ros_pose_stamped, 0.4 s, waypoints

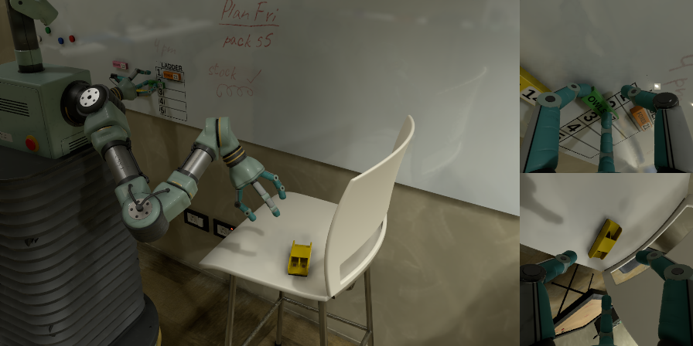R 127 -675 861, 11 -56 -82, 25 -79 57, 95, tips 0 -56 146, 48 28 146, -48 28 146. L 725 181 939, 94 -30 15, -15 2 99, 50, tips 0 33 146, 30 -17 147, -28 -16 146. Base. Camera -887 -1164 1521, 80 41 -44, 46 -89 0
right_pose: {position: {x: 0.1267, y: -0.6750, z: 0.8609}, orientation: {x: 0.945, y: 0.137, z: 0.015, w: 0.297}}
right_gripper: {position: 0.0953}
right_thumb: {thumb_x: 0.0000, thumb_y: -0.0557, thumb_z: 0.1463}
right_index: {index_x: 0.0480, index_y: 0.0278, index_z: 0.1463}
right_middle: {middle_x: -0.0482, middle_y: 0.0281, middle_z: 0.1464}
left_pose: {position: {x: 0.7251, y: 0.1815, z: 0.9387}, orientation: {x: 0.530, y: 0.378, z: 0.456, w: 0.607}}
left_gripper: {position: 0.0502}
left_thumb: {thumb_x: 0.0000, thumb_y: 0.0329, thumb_z: 0.1463}
left_index: {index_x: 0.0304, index_y: -0.0165, index_z: 0.1466}
left_middle: {middle_x: -0.0277, middle_y: -0.0156, middle_z: 0.1459}
base: {forward: 0.0000, left: 0.0000, turn_left: 0.000}

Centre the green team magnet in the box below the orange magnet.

right_pose: {position: {x: 0.1273, y: -0.6748, z: 0.8613}, orientation: {x: 0.945, y: 0.137, z: 0.015, w: 0.297}}
right_gripper: {position: 0.0954}
right_thumb: {thumb_x: 0.0000, thumb_y: -0.0555, thumb_z: 0.1463}
right_index: {index_x: 0.0484, index_y: 0.0279, index_z: 0.1463}
right_middle: {middle_x: -0.0476, middle_y: 0.0283, middle_z: 0.1467}
left_pose: {position: {x: 0.7166, y: 0.1322, z: 0.9387}, orientation: {x: 0.531, y: 0.380, z: 0.454, w: 0.606}}
left_gripper: {position: 0.0505}
left_thumb: {thumb_x: 0.0000, thumb_y: 0.0330, thumb_z: 0.1463}
left_index: {index_x: 0.0273, index_y: -0.0165, index_z: 0.1465}
left_middle: {middle_x: -0.0300, middle_y: -0.0170, middle_z: 0.1470}
base: {forward: 0.0003, left: 0.0002, turn_left: 0.000}
